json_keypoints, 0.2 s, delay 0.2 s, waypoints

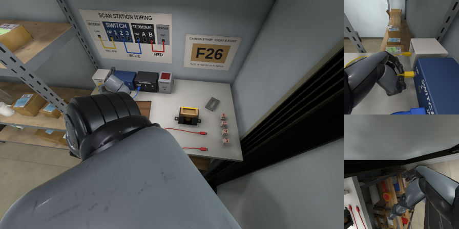R 225 -170 19, 23 94 -26, 33 -32 -89, 96, tips 17 -13 122, 29 106 123, 6 107 125, -18 107 121. L 101 800 33, 35 47 -81, 89 -45 12, 0, tips 17 -36 108, 25 -57 109, 6 -44 75, -13 -40 67. Base. Head 56 56. Camera 89 59 656, 31 47 -83, 83 -56 0
{"right": {"points": [198.3, -282.3, 50.4, 206.5, -150.8, 70.9, 244.3, -188.3, -32.1], "thumb": [16.8, -12.7, 121.9], "index": [29.1, 106.0, 123.5], "middle": [5.6, 107.0, 124.6], "ring": [-18.0, 106.8, 121.1]}, "left": {"points": [59.5, 744.4, 130.3, 109.9, 796.0, 33.9, 92.2, 805.0, 31.5], "thumb": [17.3, -36.3, 107.6], "index": [24.8, -56.6, 108.8], "middle": [5.6, -43.8, 74.9], "ring": [-13.1, -39.9, 67.0]}, "base": [0.0, 0.0, 0.000], "head": [0.979, 0.972]}

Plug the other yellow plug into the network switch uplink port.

{"right": {"points": [199.1, -280.9, 50.7, 207.3, -149.5, 71.2, 245.0, -187.0, -31.9]}, "left": {"points": [69.4, 752.1, 132.5, 120.1, 803.6, 36.1, 102.4, 812.7, 33.8], "thumb": [17.4, -36.2, 107.6], "index": [24.7, -56.2, 108.6], "middle": [5.6, -44.0, 75.0], "ring": [-13.1, -40.5, 66.9]}, "base": [-0.2, 0.0, 0.002], "head": [0.978, 0.971]}
